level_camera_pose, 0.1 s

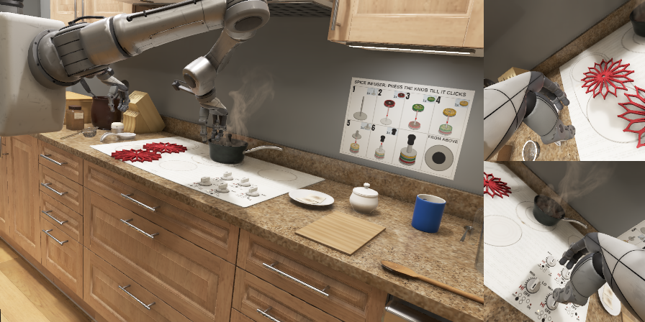R -80 253 1274, 0 100 0, 52 0 85, 47, tips 13 19 134, 26 82 136, 7 83 135, -11 43 71. L -518 252 1707, 0 100 0, -53 0 -85, 39, tips 14 -23 134, 25 -78 135, 7 -78 135, -12 -80 131. Base. Camera 424, 3 25 97, 99 -10 0
R480563569500600500552500585047t500500500i500500500m500500500r500500500 L371563677500600500447500415039t500500500i500500500m500500500r500500500 B500500500

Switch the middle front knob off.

Rt500499499 L371564677500600500448500414041i500499500m500499500
